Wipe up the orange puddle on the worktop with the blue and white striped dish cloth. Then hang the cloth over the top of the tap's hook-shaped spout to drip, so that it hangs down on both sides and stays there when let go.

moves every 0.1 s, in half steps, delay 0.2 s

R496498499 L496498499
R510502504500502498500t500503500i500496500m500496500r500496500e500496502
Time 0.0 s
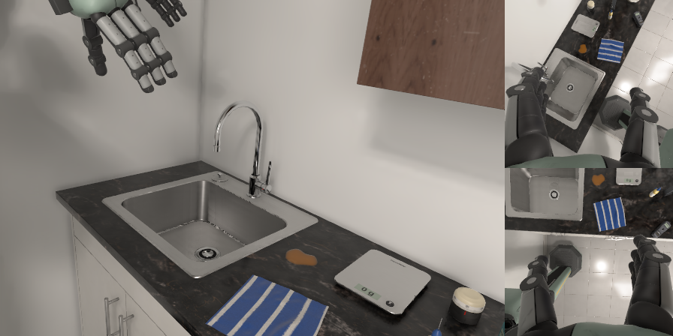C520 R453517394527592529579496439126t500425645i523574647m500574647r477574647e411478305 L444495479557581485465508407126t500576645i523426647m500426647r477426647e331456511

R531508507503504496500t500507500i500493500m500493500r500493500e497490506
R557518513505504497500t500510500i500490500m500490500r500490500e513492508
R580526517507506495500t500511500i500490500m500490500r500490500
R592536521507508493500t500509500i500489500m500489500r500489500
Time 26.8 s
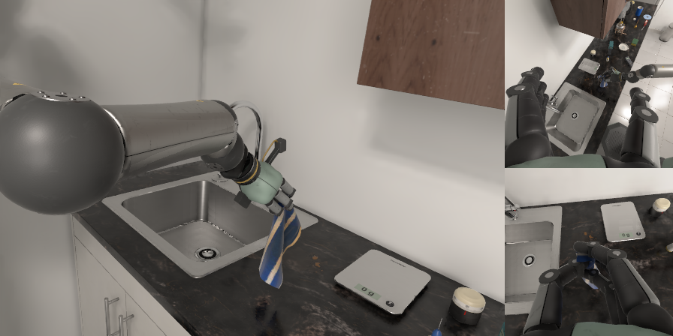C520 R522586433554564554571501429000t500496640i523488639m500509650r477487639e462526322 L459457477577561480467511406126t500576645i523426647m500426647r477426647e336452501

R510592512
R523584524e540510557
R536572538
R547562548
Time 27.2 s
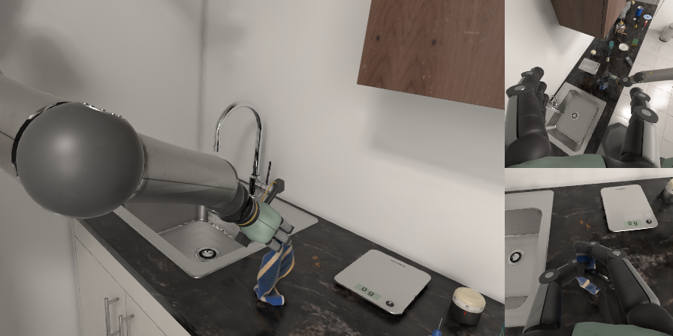C520 R524608435554564554571500429000t500496640i523488639m500509650r477487639e465528326 L460457478576561480467511406126t500576645i523426647m500426647r477426647e336452501

R546562552
R548558552
R540548543
R531536533
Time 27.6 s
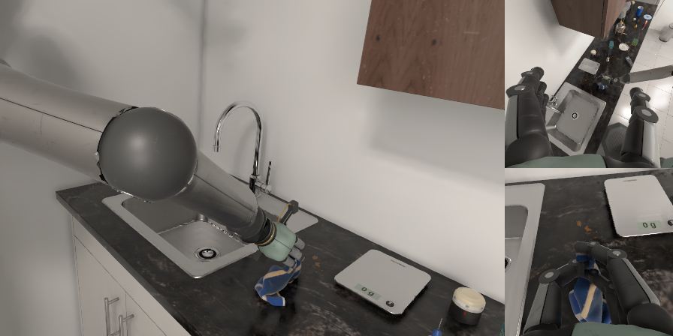C520 R535623446554564554571500429000t500496640i523488639m500509650r477487639e475532343 L460457478576561480467511406126t500576645i523426647m500426647r477426647e336452501

R524526526
R519520521
R510510512
R501500504
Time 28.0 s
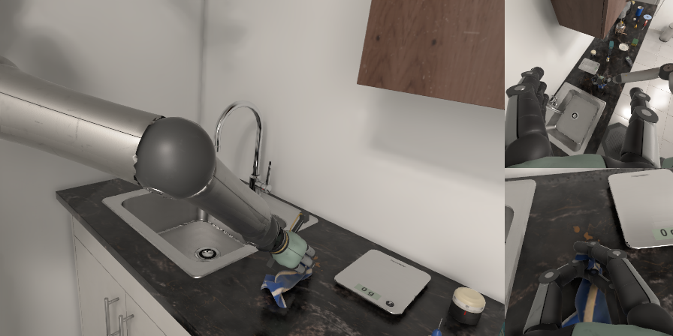C520 R542632453554564554571500429000t500496640i523488639m500509650r477487639e478537356 L460457478577561480467511406126t500576645i523426647m500426647r477426647e336452501

hold
hold
hold
hold
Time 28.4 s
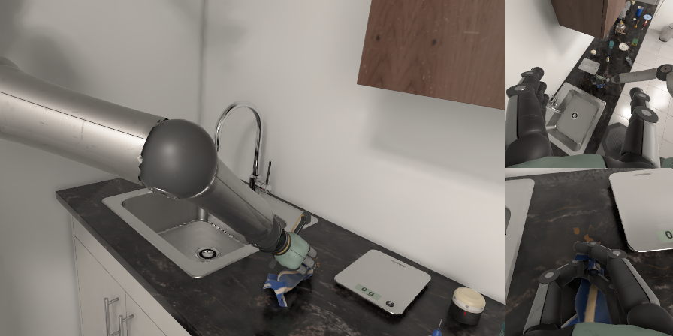C520 R543633454554564554571501429000t500496640i523488639m500509650r477486639e479538359 L460457478577561480467511406126t500576645i523426647m500426647r477426647e336452501

R500498500
hold
hold
R498496500
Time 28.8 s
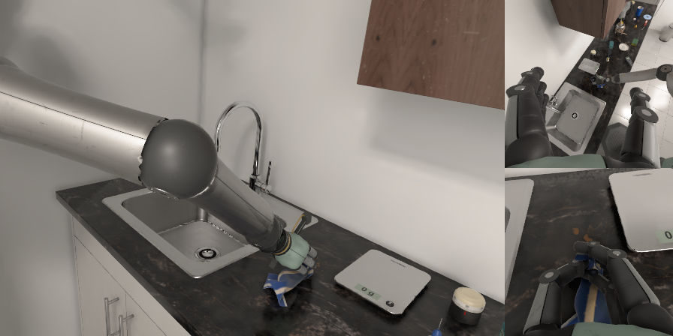C520 R543633454554564554570500429000t500496640i523488639m500509650r477486639e479538359 L460457478576561480467511406126t500576645i523426647m500426647r477426647e336452501

hold
hold
hold
R494498511500500498500
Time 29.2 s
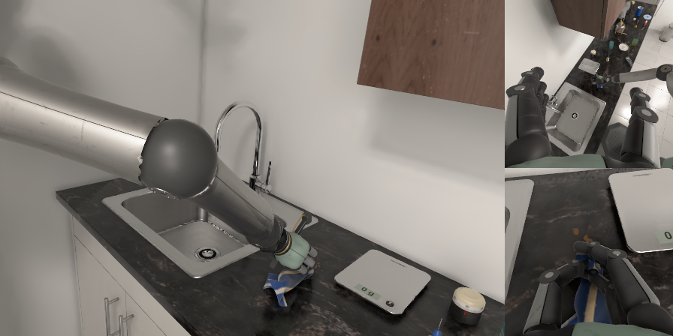C520 R544633454554564554570500429000t500496640i523488639m500509650r477486639e479538359 L460457478576561480467511406126t500576645i523426647m500426647r477426647e336452501

R491500533
R495502542498500498500
R507502533
R526500514
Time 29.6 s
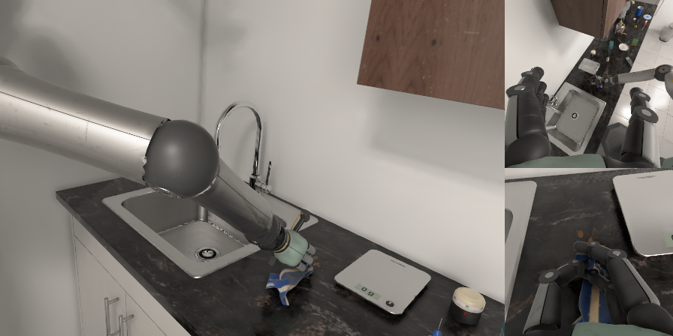C520 R543633458555564554571500429000t500496640i523488639m500509650r477486639e479539361 L460457477576561480467511406126t500576645i523426647m500426647r477426647e336452501

R541498498
R548498489 L496498497
R548498489
R538498500
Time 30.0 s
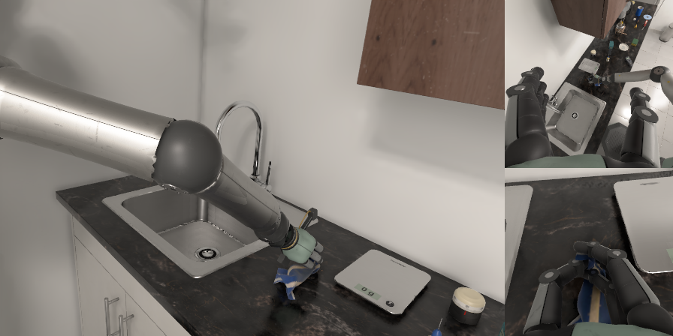C520 R550633461555564554570499429000t500496640i523488639m500509650r477486639e480540367 L460457478577561480467510406126t500576645i523426647m500426647r477426647e336452501

R524498516
R507498532
R493498545
R486500548
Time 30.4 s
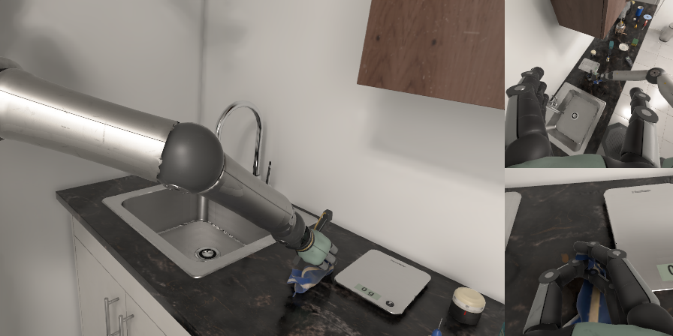C520 R558634462555564554570499429000t500496640i523488639m500509650r477486639e480542372 L460457478576561480467511406126t500576645i523426647m500426647r477426647e336452501

R489500547
R498500538t500514492i500501501m500477489r500501501
R513500522t500515491m500476488
R528500504502500498500t500516490i500499500m500475488r500501501
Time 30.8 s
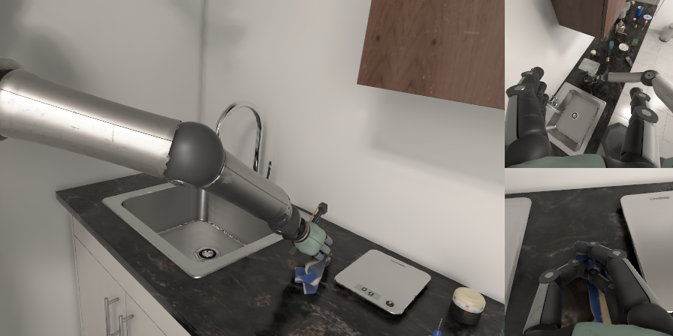C520 R556634473555564554570499429000t500496640i523488639m500509650r477486639e480544380 L460457478577561480467511406126t500576645i523426647m500426647r477426647e336452501

R542498488
R547498485503500496500
R543498487
R526498500503500496500t500514492i500501500m500477489r500504502
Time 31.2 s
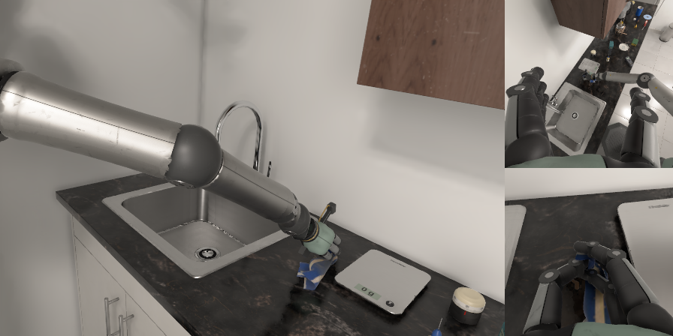C520 R564634473555563554570500429000t500496640i523488640m500509650r477484638e479547386 L460457478577561480467511406126t500576645i523426647m500426647r477426647e336452501

R512496514t500516490i500501500m500475488r500503502
R495498532501500496500
R481498544501500496500
R477498543i500499500
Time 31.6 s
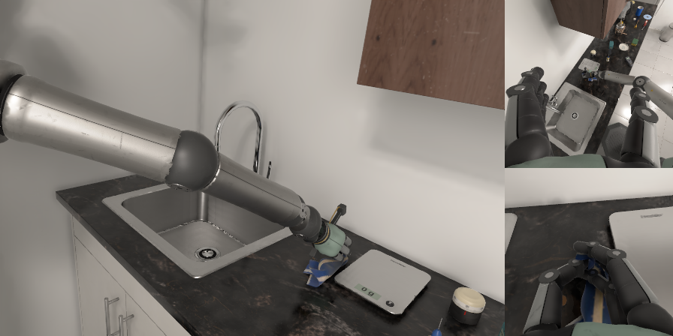C520 R569634474556562555570500429000t500496640i523488640m500509650r477485638e477550392 L460457478576561480467511406126t500576645i523426647m500426647r477426647e336452501

R482500538502500498500
R488500524
R490498511
hold
